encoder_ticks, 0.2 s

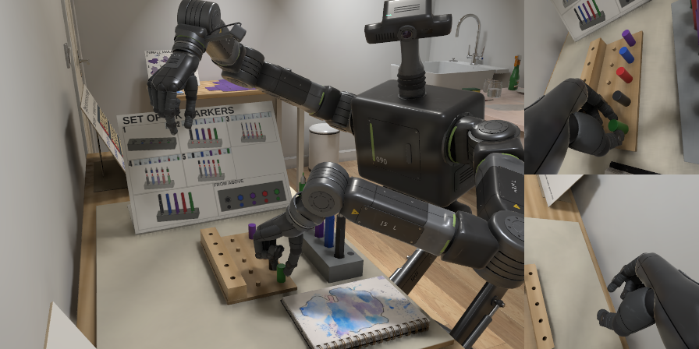R joints 129 23 -86 61 -84 79 -165, 649 -99 314, 0 0 -100, 89 45 0, 17, tips 15 25 124, 15 69 126, 6 44 74, -10 40 66, -21 39 60. L joints 85 37 -62 93 91 -74 -26, 548 90 52, 1 0 -100, -24 97 0, 5, tips 15 -32 125, 16 -61 126, 6 -43 74, -10 -40 66, -22 -39 59. Torso joints 150. Base. Camera 1026 709 536, -54 -77 -35, -81 58 -2
3521,2308,1075,2745,1092,2943,169,17,15,25,124,15,69,126,6,44,74,-10,40,66,-21,39,60,3010,2468,1344,3105,3089,1211,1757,5,15,-32,125,16,-61,126,6,-43,74,-10,-40,66,-22,-39,59,150,0,0,2048

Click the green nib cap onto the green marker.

3521,2308,1075,2745,1092,2943,169,17,15,24,124,15,69,126,6,44,74,-10,40,66,-21,39,60,3010,2468,1344,3105,3088,1212,1757,0,18,-59,113,22,-31,111,6,-43,71,-10,-40,63,-21,-39,56,150,0,0,2048
